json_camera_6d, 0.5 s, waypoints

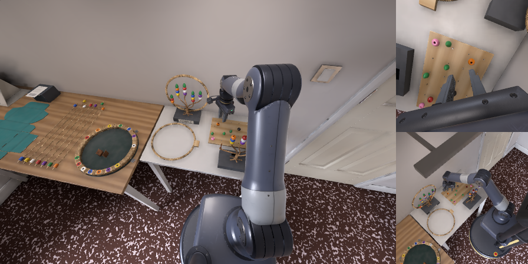R 139 -82 807, 0 60 80, -43 -72 54, 32. Base. Camera 714, 0 -59 -81
{"arm": {"position": [0.139, -0.082, 0.807], "rotation": [-0.901, 0.345, -0.264, -0.434, -0.721, 0.540], "gripper": 0.032}, "base": [0.000, 0.000, 0.000]}

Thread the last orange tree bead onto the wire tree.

{"arm": {"position": [0.128, -0.078, 0.857], "rotation": [-0.832, 0.447, -0.329, -0.555, -0.668, 0.495], "gripper": 0.032}, "base": [0.000, 0.000, 0.000]}
